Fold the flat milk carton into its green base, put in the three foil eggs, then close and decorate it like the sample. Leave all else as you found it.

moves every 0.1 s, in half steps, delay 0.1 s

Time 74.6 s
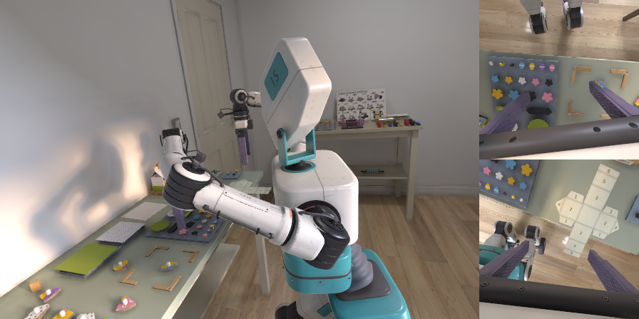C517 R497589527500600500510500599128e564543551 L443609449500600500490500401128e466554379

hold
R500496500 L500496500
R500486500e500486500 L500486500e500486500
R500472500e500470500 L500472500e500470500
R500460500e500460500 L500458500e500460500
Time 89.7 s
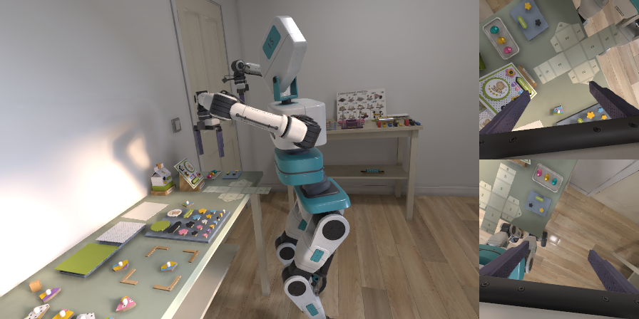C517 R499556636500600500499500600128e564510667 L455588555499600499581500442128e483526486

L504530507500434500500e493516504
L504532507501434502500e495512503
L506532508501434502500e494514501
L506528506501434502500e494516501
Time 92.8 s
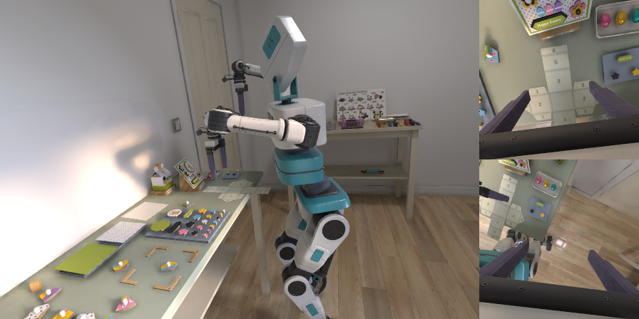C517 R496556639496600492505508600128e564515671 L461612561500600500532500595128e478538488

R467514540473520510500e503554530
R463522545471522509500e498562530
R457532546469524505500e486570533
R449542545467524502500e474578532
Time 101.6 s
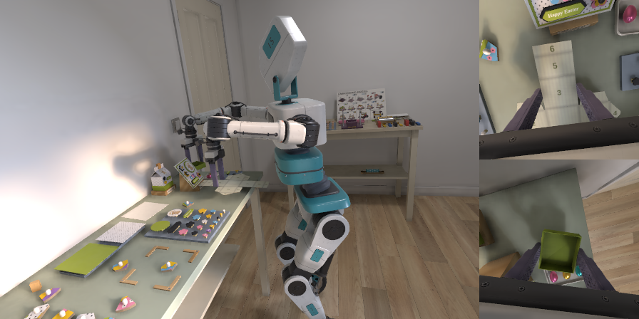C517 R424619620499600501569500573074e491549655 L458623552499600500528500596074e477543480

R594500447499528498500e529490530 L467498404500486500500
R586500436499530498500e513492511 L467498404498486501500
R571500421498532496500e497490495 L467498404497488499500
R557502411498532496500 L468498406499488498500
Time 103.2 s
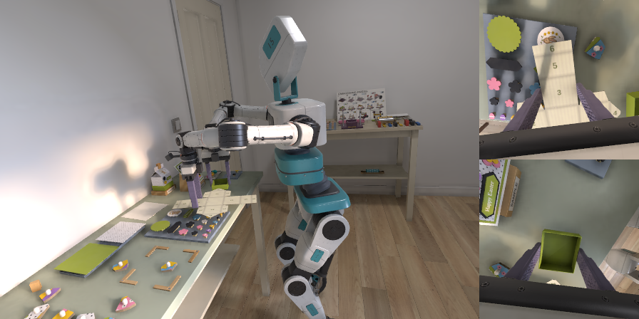C517 R461626549500600501600500497074e476544621 L441621501500600500504500600074e490544445

R502526499
R500508500
R500502500
hold
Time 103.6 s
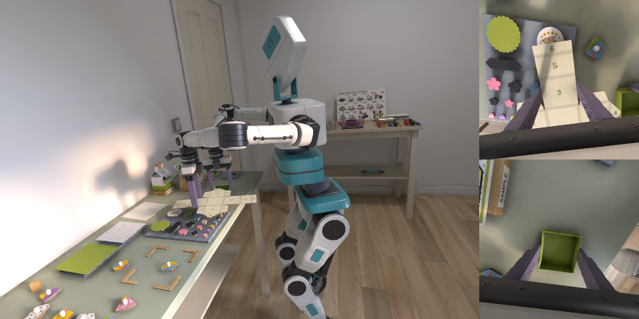C517 R462633548500600500600500496074e476548620 L441621501500600500504500600074e490544445

R500502500500500500523
hold
hold
hold
hold
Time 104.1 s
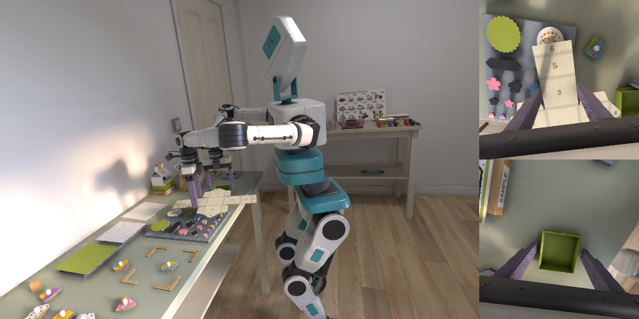C517 R462633548500600500600500496097e476548620 L441621501500600500504500600074e490544445

hold
R500496500
R498472501
R500448504497500499500
R501452518487500500500
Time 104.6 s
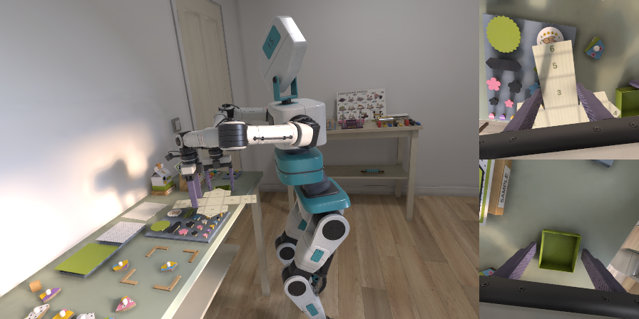C517 R462631548500600500600500496097e476547620 L441621501500600500504500600074e490544445

R500472534473500501500
R501486545466500500500
R503492544466500500500
R502492542467500502500
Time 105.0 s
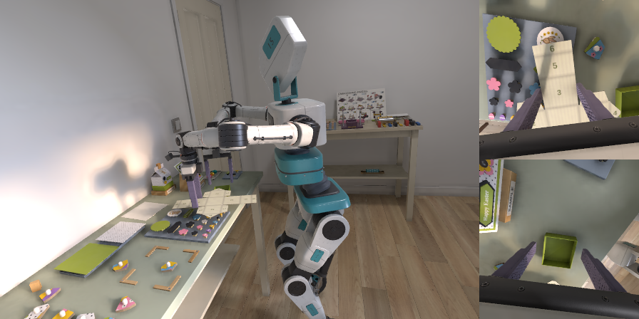C517 R462623555499599483600500496097e481547638 L441621501500600500504500600074e490544445

R502492542467500502500 L499500503
R503492544466500500500 L501500527
R503492544466500500500 L503500557
R502492546466500500500 L503500582
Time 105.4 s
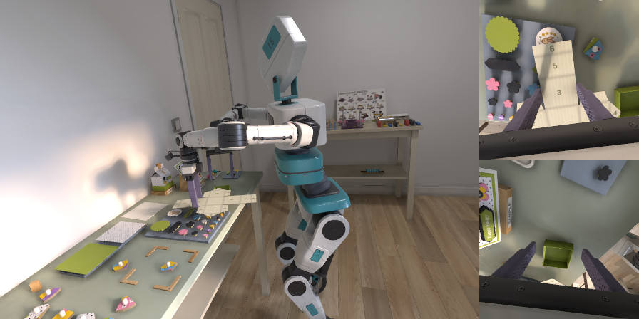C517 R462621564498591459600500496097e494554660 L441621503500600500504500600074e489544446

R502490546466500500500 L504502596
R501490545466500500500 L505502602
R501490545467500502500 L505502602
R501490540470500503500 L505502602
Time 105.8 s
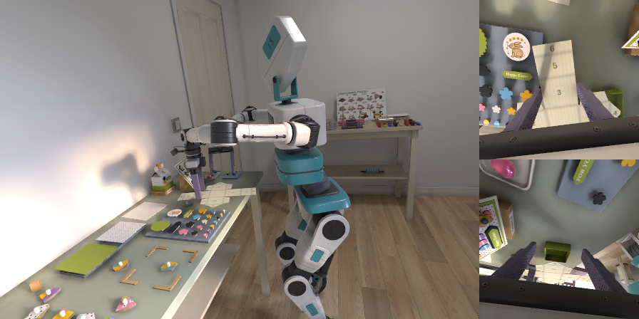C517 R463619574498578437600499496097e512561674 L442621523500600500504500600074e482544460

R500492534474500503500 L505502599
R500496521485500501500 L504512584
L504526562
L501532531
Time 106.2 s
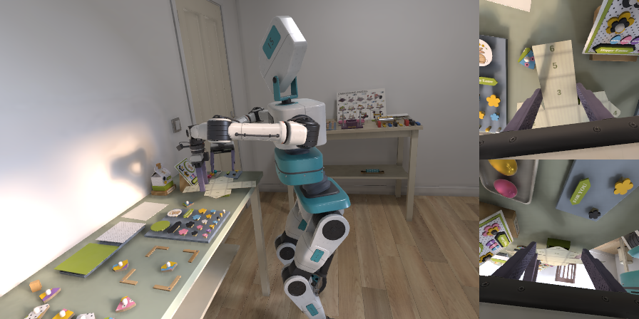C517 R463618581497564424600500496097e523564680 L443623544500600499504501600074e477545478

L498528510
L500518500
hold
hold
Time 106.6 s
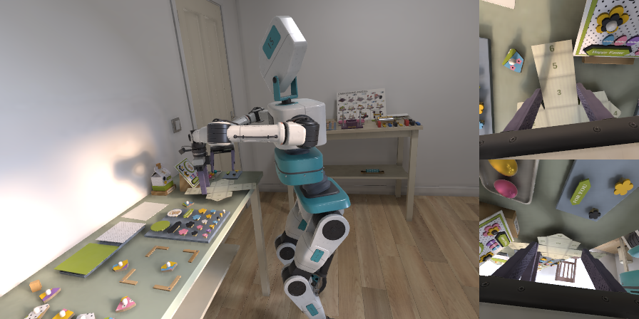C517 R463618581497564424600500496097e523564680 L443628548500600500504500600074e476548482

L500500500500502500504
hold
hold
L500500500500500500512
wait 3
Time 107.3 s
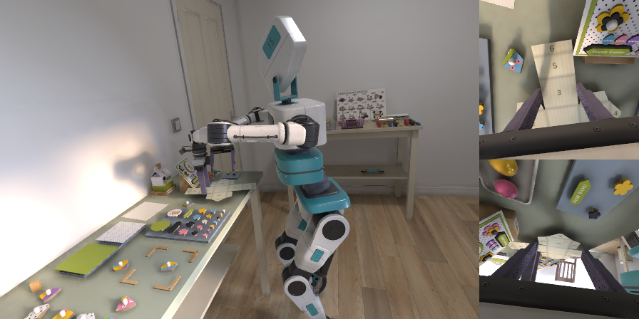C517 R463618581497565424600500496097e523564680 L443629548500600500505500600074e476548482

hold
hold
L500496500
L500482500
L504470498
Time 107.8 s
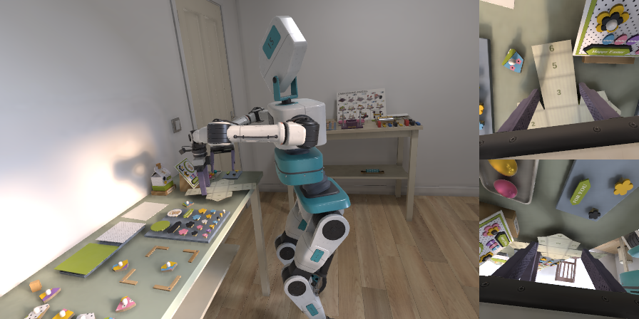C517 R463618581497565424600500496097e523564680 L443628548500600500505500600086e476548482

L521476484
R500502500 L540490469
R501520493 L550498462e511480449
R500540484 L552502461
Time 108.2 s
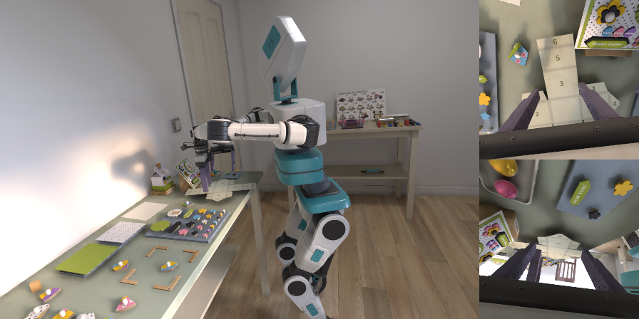C517 R463618581497564424600500496097e523564680 L447624545499600500505500600086e477545476

R499548482 L552502461
R499546485e481510490 L551506464
R501542488e484510491 L534514475
R498536492500500500500e487508493 L517522489
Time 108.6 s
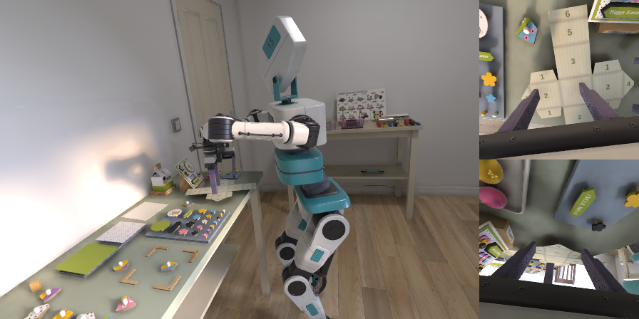C517 R463627577497564424600500496097e519567678 L459624537499600500505500600086e480542466

R500522496e494504497 L505522497
Re500502500 L502518499
R500500500
R499500498
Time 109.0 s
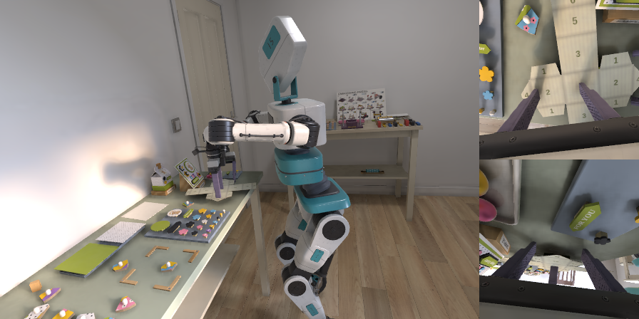C517 R463632576497564424600500496097e518568677 L461628535499600500505500600086e480544464

R497498486
R498492471
R499474469
R499458469
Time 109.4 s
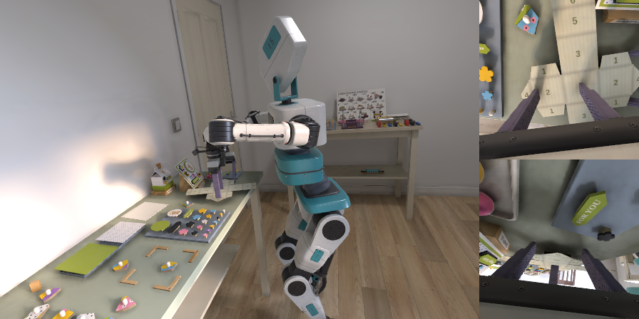C517 R463631573497564424600500496097e516568676 L461628535499600501504499600086e480544464

R499460460
R499470451
R497486447
R497500447
